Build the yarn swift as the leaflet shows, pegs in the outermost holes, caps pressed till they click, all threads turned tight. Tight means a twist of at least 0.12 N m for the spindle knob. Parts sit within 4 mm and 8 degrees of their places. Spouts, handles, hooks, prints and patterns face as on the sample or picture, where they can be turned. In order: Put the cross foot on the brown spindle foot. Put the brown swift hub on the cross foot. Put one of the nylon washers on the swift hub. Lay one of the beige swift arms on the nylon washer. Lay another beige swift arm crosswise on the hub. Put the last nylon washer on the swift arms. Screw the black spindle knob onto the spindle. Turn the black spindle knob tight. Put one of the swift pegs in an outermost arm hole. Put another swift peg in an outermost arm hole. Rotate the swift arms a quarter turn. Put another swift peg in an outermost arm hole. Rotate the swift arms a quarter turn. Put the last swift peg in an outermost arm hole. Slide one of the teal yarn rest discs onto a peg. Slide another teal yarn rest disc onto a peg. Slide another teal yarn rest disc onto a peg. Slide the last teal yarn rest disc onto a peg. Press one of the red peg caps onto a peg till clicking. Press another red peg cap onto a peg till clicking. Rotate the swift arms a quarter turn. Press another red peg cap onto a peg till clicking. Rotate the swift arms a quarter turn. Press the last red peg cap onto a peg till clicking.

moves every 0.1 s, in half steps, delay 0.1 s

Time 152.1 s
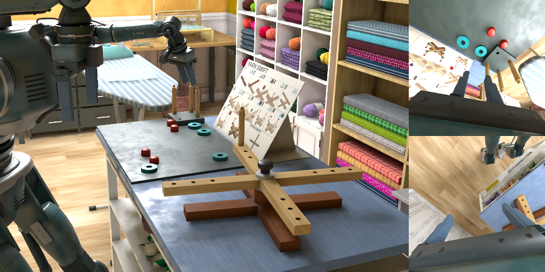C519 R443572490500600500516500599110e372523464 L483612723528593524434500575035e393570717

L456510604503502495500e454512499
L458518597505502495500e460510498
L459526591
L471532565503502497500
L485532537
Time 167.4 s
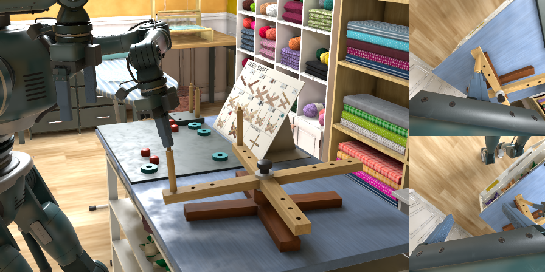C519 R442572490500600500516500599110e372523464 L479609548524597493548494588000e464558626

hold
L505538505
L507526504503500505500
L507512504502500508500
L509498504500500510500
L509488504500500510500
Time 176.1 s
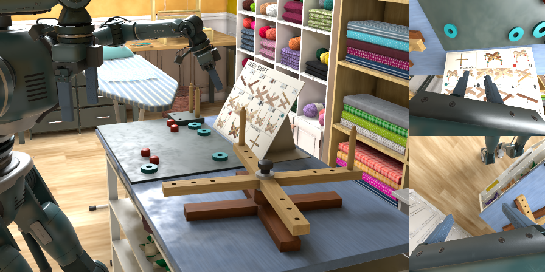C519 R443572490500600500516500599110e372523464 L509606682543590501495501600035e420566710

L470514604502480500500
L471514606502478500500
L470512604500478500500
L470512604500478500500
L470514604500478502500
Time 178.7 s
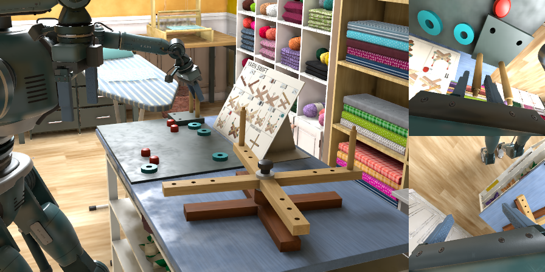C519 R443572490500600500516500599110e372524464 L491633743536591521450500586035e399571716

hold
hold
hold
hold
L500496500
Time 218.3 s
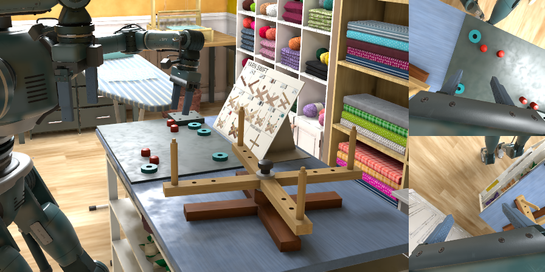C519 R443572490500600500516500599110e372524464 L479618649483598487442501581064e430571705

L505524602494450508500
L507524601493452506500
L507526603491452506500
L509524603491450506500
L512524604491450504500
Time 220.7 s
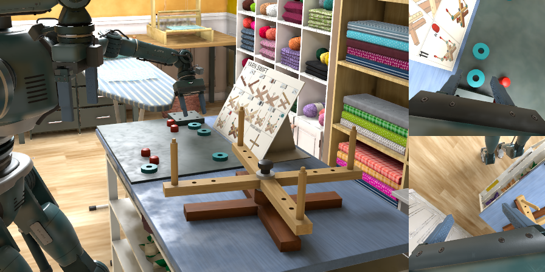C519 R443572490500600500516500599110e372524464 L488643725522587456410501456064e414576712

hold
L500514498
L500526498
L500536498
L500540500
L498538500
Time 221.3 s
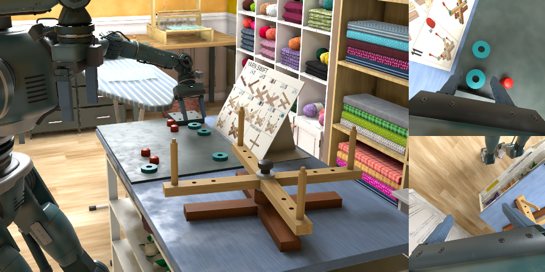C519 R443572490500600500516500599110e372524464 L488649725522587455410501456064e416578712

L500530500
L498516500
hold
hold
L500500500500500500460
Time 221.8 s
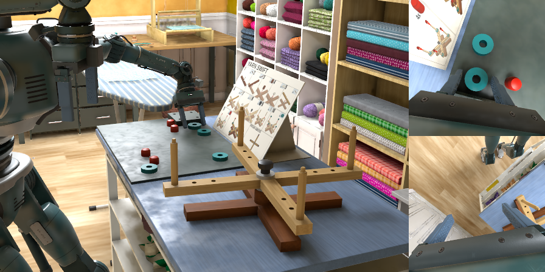C519 R443572490500600500516500599110e372524464 L488654724522587455410501456064e417580711

L502500500500500500460
L500500500500500500460
L500500500500500500460
L500500500500500500460
L500500500500500500490
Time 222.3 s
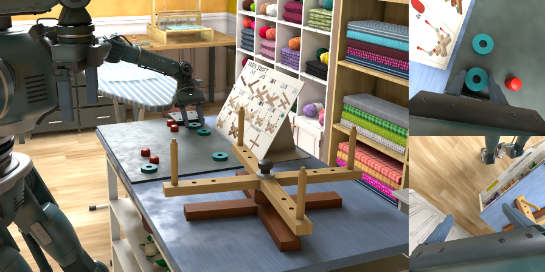C519 R443572490500600500516500599110e372524464 L488654724522587455410501456048e417580711

L500496500500500500490
L500480500500500500490
L502460500
L500438494
L502422483498502500500
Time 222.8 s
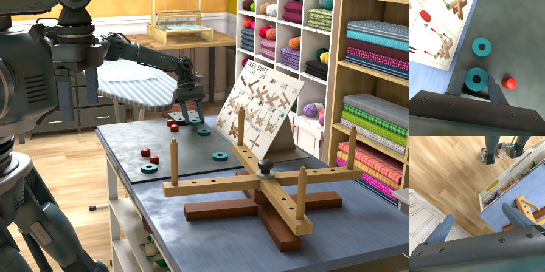C519 R443572490500600500516500599110e372524464 L488649724522587456410501456048e415578712

L503420456
L507428428498502500500
L510442407500504500500
L512454398
L517462397498504500500
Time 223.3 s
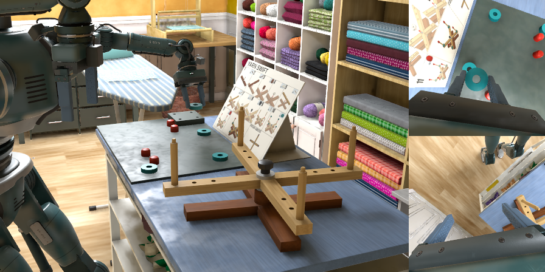C519 R443572490500600500516500599110e372524464 L490629705521587455409501458048e406571715

L522462398
L530462398498504500500
L533460401
Re500500500 L539460400e546498486
L540460403500502500500
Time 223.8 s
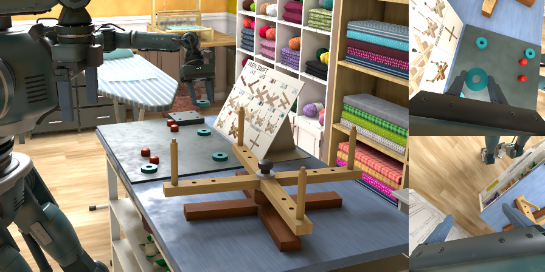C519 R443572490500600500516500599110e372524464 L498619678520587454408500460048e413572713

L545456406500504500500
L543458409
L545456408
L543454407500502498500
L543456407
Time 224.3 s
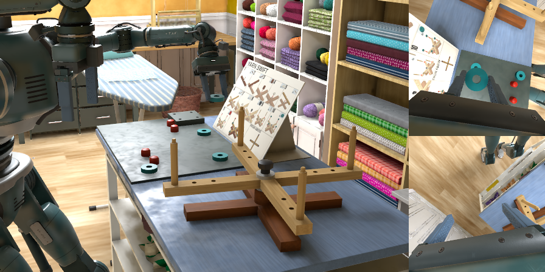C519 R443572490500600500516500599110e372524464 L510607653519587454407500462048e430571705

L543454407
L542460411e563478447
L539468416500502500500
L530490437
L517512461
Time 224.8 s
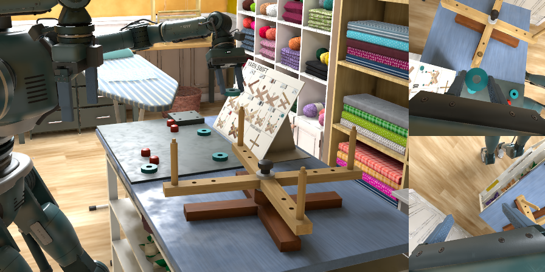C519 R443572490500600500516500599110e372524464 L520598631518587454407501464048e446566691

L509514485
hold
L500500500
hold
hold
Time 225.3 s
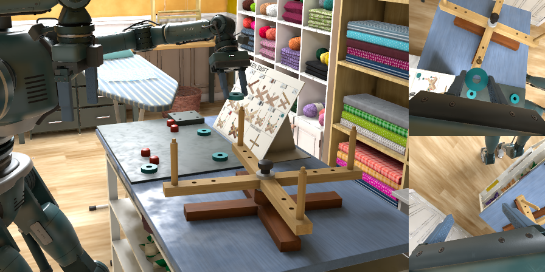C519 R443572490500600500516500599110e372524464 L521600629519587454407501464048e447567690

hold
hold
L499500502
hold
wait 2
L505500488
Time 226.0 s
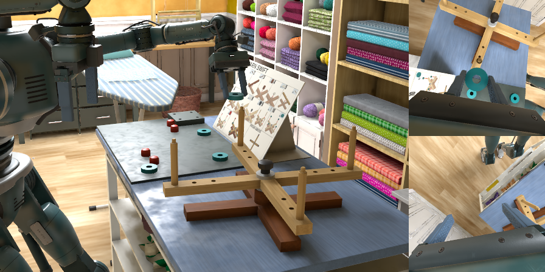C519 R443572490500600500516500599110e372524464 L521600629519587454407501464048e447567690

L510500475
L513502462
L517502454
L515502459
L511504470
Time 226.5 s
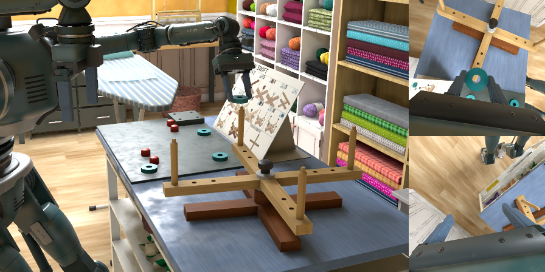C519 R443572490500600500516500599110e372524464 L525600620518587454407500464048e452567684

L507512486
L503522495
L500524500
L498524500
L500524500
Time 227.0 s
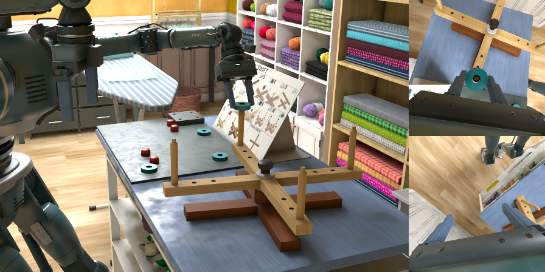C519 R443572490500600500516500599110e372524464 L526605618519587454407501464048e453568683

L500524500
L500526500
L500524500
L500516500
hold
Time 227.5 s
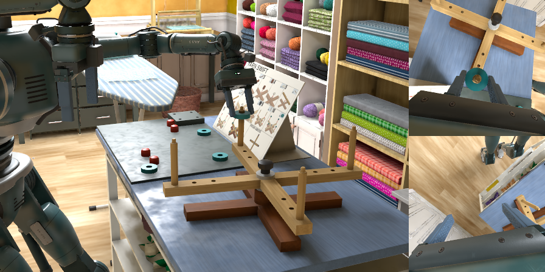C519 R443572490500600500516500599110e372524464 L526611618519587454407501464048e453571683

hold
hold
L500514502
L502532501
L506556500
L508570500
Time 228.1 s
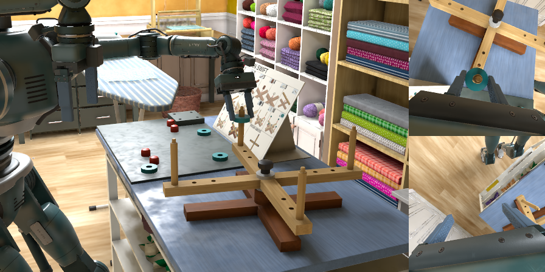C519 R443572490500600500516500599110e372524464 L526616618519587454407501464048e453574683

L506572500
L504558501
L502544501
L500530502500500500514
L500516500
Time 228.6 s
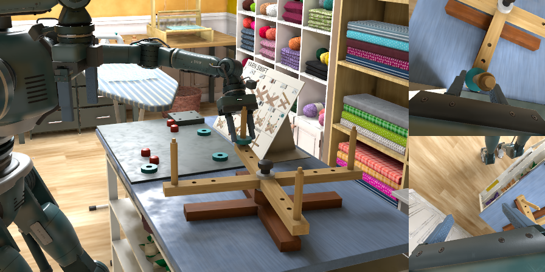C519 R443572490500600500516500599110e372524464 L527632618518587454407500464048e453580682

hold
L500500500
hold
hold
L496482509e496484509
L493464520
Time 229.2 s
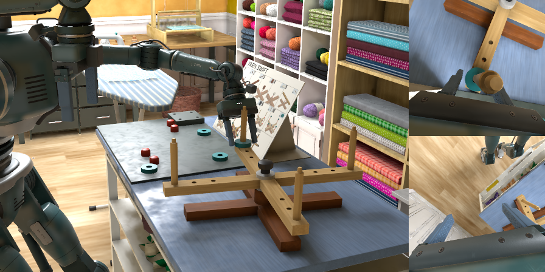C519 R443572490500600500516500599110e372524464 L527633618518587454407500464062e453581682

L487448538500496500500
L479446557500494500500
L473464581500490500500
L469492597498488500503
L466516603498486500500
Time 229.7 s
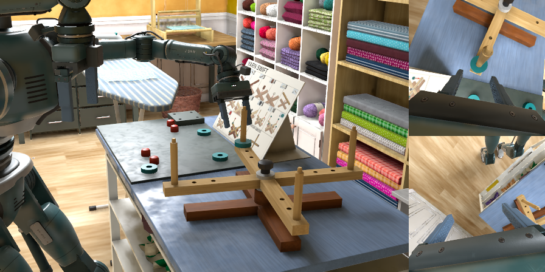C519 R443572490500600500516500599110e372524464 L522622633521587455409501458062e442575695

L466528603500486500500
L466532603500486502500
L468530603500486500500
L467528605500486500500
L467526605500488500500
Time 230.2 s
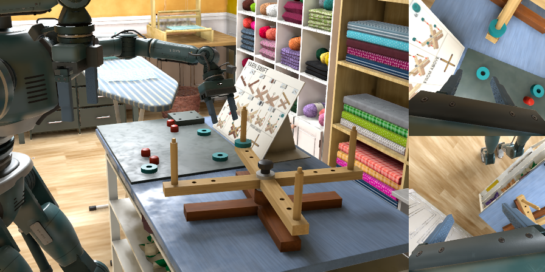C519 R443572490500600500516500599110e372524464 L513629661527586458415501447065e425576708

L467524605500486502500
L467522607500484502500
L467520607500484500500
L465520608500484500500
L466524603502482500500
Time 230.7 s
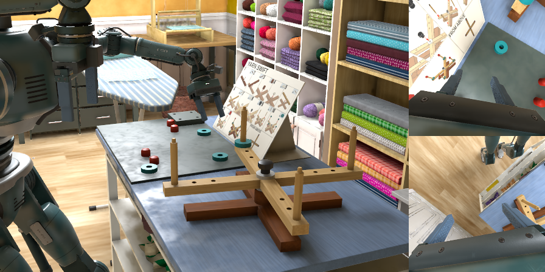C519 R443572490500600500516500599110e372524464 L504635690532586461423500436065e411574713

L469528592502482500500
L479534565500486502500
L490536535500492502500
L497526511
hold
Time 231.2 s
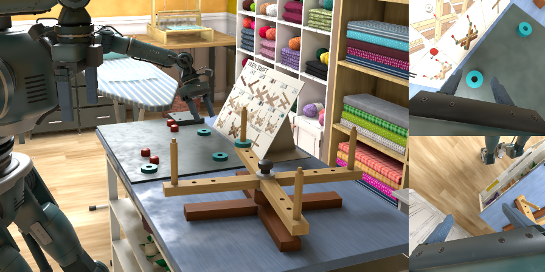C519 R443572490500600500516500599110e372524464 L498643707536587466431500427065e407573714

L500500500
hold
L500502500
L500512498
L500526498
L500536498500498500500
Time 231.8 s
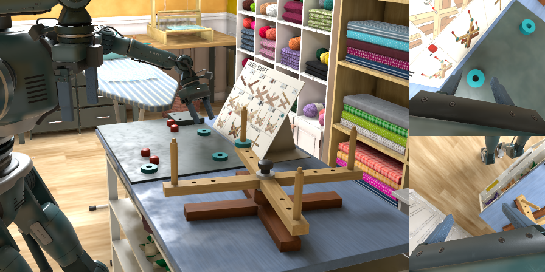C519 R443572490500600500516500599110e372524464 L498645707536587466431500427065e408574714

L500538498
L500536500
L500530500
L500518500
hold
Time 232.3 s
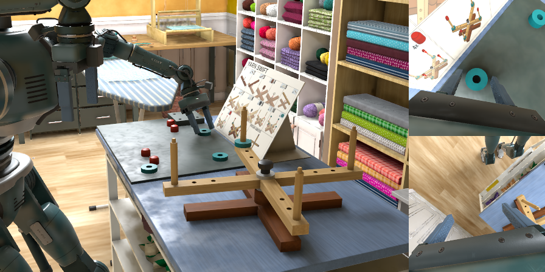C519 R443572490500600500516500599110e372524464 L498654707536587466432500427065e410576714

hold
L500498500500500500460
L500500500500500500460
L500500500500500500460
L500500500500500500460
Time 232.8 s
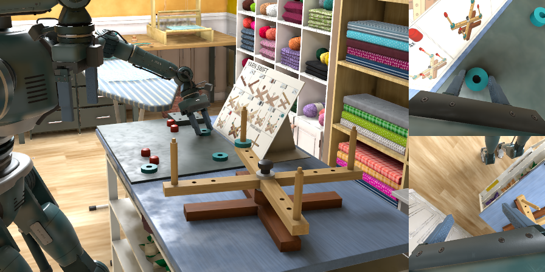C519 R443572490500600500516500599110e372524464 L498654707537587466432500427048e410576714

L500500500500500500490
L500500500500500500490
L500496500500500500490
L500482500
L500462498
L499440494500502500500
L498426482
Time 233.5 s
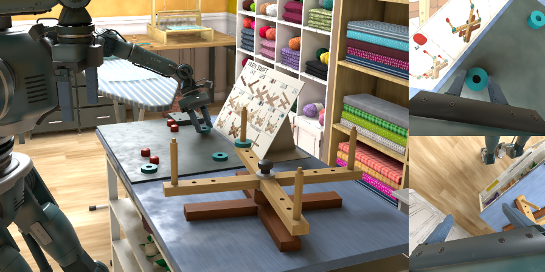C519 R443572490500600500516500599110e372524464 L498649707537587466432500427048e408574714

L493428454500504500500
L487436425
L485450407498506500500
L483462399498506500500
L482472397498506500500
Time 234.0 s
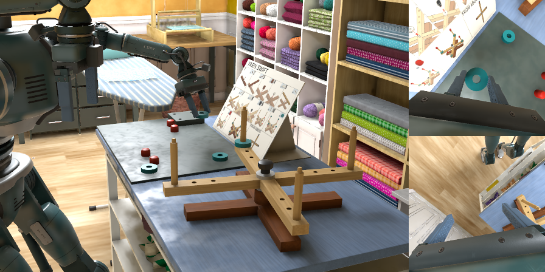C519 R443572490500600500516500599110e372524464 L495633692536587465430501429048e402570716

L482474397500504500500
L484476395500504500500
L484476395498506500500
L484474395498506500500
L482474395
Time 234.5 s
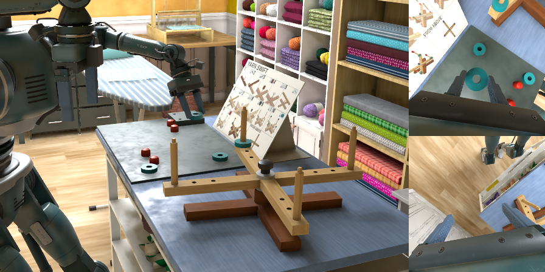C519 R443572490500600500516500599110e372524464 L491626664534587464427501432048e404571715

L482472395500504500500e547508488
Re500496500 L484472397500506502500e554504484
L484472397e561506481
L484472397498504500500e565506473
L482472397498506500500
